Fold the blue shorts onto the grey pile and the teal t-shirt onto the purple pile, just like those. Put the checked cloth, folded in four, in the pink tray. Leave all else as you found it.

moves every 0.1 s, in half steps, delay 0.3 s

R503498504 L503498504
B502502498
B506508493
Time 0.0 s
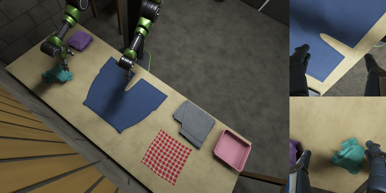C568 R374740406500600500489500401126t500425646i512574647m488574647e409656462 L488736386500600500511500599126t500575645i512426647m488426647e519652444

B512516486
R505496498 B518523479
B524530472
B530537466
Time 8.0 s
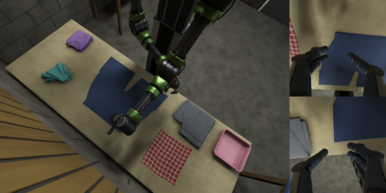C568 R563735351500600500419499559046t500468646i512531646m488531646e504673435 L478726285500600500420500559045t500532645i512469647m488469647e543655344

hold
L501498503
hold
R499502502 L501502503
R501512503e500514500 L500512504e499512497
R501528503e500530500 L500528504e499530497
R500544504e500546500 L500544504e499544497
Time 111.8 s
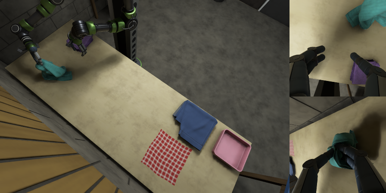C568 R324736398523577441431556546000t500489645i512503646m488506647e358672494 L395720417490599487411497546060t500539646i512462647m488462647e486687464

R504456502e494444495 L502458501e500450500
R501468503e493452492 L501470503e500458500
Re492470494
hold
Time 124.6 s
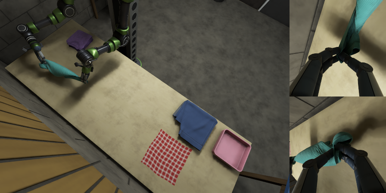C568 R324748406523577440431556545000t500489645i512503646m488505647e365706503 L409742366469580449514557581000t500510644i512498646m488498647e473713447

hold
hold
hold
hold
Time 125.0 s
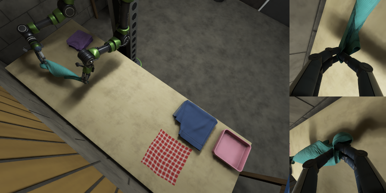C568 R324748406523577440431556545000t500489646i512503646m488505647e365706503 L409742366468579448514558580000t500510644i512498646m488498647e473713448

hold
hold
hold
hold
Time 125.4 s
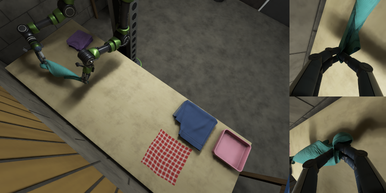C568 R324748406523577440431556545000t500489646i512503646m488505647e365706503 L409742366468579448514558580000t500510644i512498646m488498647e473713448

hold
hold
hold
R504506502
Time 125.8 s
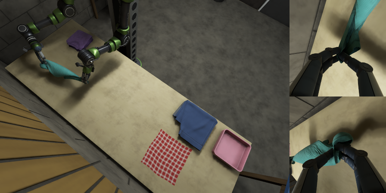C568 R324748406523577440431556545000t500489646i512503646m488505647e365706503 L409742366468579448514558580000t500510644i512498646m488498647e473713448

R509514500
R521528497
R527536495
R532542493
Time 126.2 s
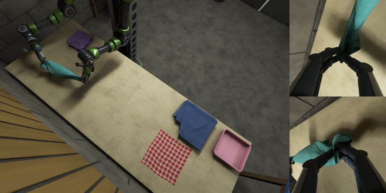C568 R325749406523577440431556545000t500489645i512503646m488505647e365706503 L409742366468579448514558580000t500510644i512498646m488498647e473713448

R532542493
R529536496
R523528498
R515516501
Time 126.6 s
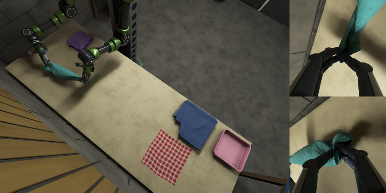C568 R330756405523577440431556545000t500489645i512503646m488505647e368707503 L409742366469579448514558580000t500510644i512498646m488498647e473713448

hold
hold
hold
hold
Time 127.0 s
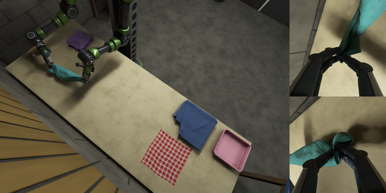C568 R333760404523577440431556545000t500489645i512503646m488505647e369707504 L409742366469580448514558580000t500510644i512498646m488498647e473713448

hold
R500498500
hold
hold
R499498502
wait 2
Rt500523488i500485492m500483491
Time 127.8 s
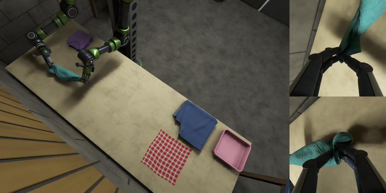C568 R332760404523577440430556545000t500489645i512503646m488505647e369707503 L409742366469580448514558580000t500510644i512498646m488498647e473713448

Rt500509494i500499497m500498496
Rt500488499i500518500m500518499
Rt500477501i500524501m500527500
Rt500475501i500524501m500527500
R502498501t500485500i500518500m500516500
Rt500495500i500509500m500506500
